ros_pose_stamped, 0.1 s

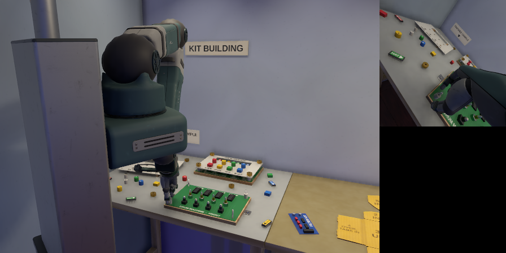R 282 227 38, 0 0 -100, 73 68 0, 22, tips 16 21 124, 15 72 126, 6 44 74. Base. Camera -223 -601 550, 56 79 -26, 81 -58 -1
pose: {position: {x: 0.2815, y: 0.2273, z: 0.0376}, orientation: {x: -0.400, y: -0.917, z: 0.001, w: 0.001}}
gripper: {position: 0.0216}
thumb: {thumb_x: 0.0156, thumb_y: 0.0214, thumb_z: 0.1244}
index: {index_x: 0.0153, index_y: 0.0723, index_z: 0.1256}
middle: {middle_x: 0.0060, middle_y: 0.0437, middle_z: 0.0737}
base: {forward: 0.0000, left: 0.0000, turn_left: 0.000}

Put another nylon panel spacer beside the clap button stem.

pose: {position: {x: 0.2788, y: 0.2415, z: 0.0565}, orientation: {x: -0.383, y: -0.924, z: 0.001, w: 0.001}}
gripper: {position: 0.0212}
thumb: {thumb_x: 0.0158, thumb_y: 0.0207, thumb_z: 0.1244}
index: {index_x: 0.0145, index_y: 0.0725, index_z: 0.1256}
middle: {middle_x: 0.0059, middle_y: 0.0439, middle_z: 0.0740}
